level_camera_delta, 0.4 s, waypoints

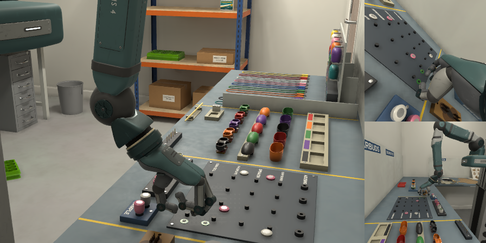R 6 408 686, 3 100 -1, 96 -4 -28, 12, tips 18 28 107, 17 66 108, 7 43 74. Camera 1227, 0 32 95, 100 -1 0

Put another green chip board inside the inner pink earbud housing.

R501519502500499500499t500500501i500500500m500500500
